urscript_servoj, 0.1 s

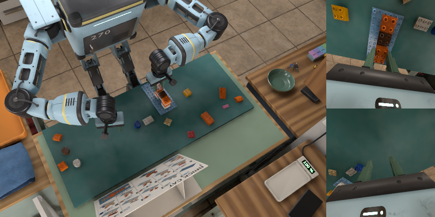R joints 95 42 -78 106 -103 93 -95, 479 -193 898, 0 1 -100, -40 -92 -1, 48. L joints 101 31 -90 120 -102 90 -90, 385 95 894, 0 1 -100, 2 -100 -1, 30. Torso joints 438. Base. Camera 981 -294 2019, -38 27 -88, 51 86 4
servoj([1.6541, 0.7305, -1.3624, 1.8429, -1.7920, 1.6184, -1.6519]) # right
rq_move(143) # right
servoj([1.7543, 0.5464, -1.5635, 2.0866, -1.7820, 1.5776, -1.5789]) # left
rq_move(185) # left
set_torso([0.438])
set_base([0.000, 0.000, 0.0000])

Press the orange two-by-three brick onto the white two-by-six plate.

servoj([1.7469, 0.5465, -1.5686, 2.0720, -1.7920, 1.5699, -1.5858]) # left
rq_move(212) # left
set_base([0.000, 0.000, -0.0002])
